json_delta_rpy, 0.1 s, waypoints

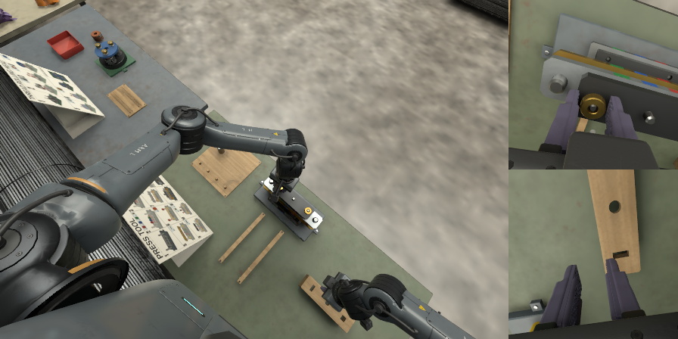R 250 -250 132, 0 0 -100, -99 17 0, 29. L 459 73 157, 0 0 -100, -6 -100 0, 33. Base. Camera 206 31 938, 30 20 -93, 56 -83 0

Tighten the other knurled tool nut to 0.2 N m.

{"right": {"position": {"x": 0.3, "y": -0.2, "z": -0.1}, "rotation": {"roll": -0.5, "pitch": -0.1, "yaw": 0.0}}, "left": {"position": {"x": -0.3, "y": -0.7, "z": -0.4}, "rotation": {"roll": -0.1, "pitch": 0.1, "yaw": -0.3}, "grip": 0.00}, "base": {"forward": 0.2, "left": -0.3, "turn_left": 0.0}}
